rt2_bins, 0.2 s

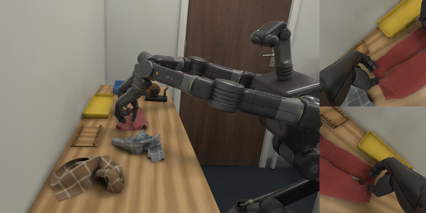R 740 -196 844, -14 0 -99, 99 -1 -14, 20, tips 15 29 124, 24 64 125, 6 64 125, -10 40 66, -22 39 59. L 737 2 844, -14 -4 -99, -99 2 14, 20, tips 15 -29 124, 24 -64 125, 6 -65 126, -10 -40 66, -21 -39 60. Base. Camera 710 984 1231, -9 -94 -32, -100 8 6

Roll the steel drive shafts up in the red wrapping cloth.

0 135 127 134 128 110 128 202 128 128 128 128 128 128 128 128 128 128 128 128 128 128 128 135 128 133 130 112 127 201 128 128 128 128 128 128 128 128 128 128 128 128 128 128 128 128 128 128
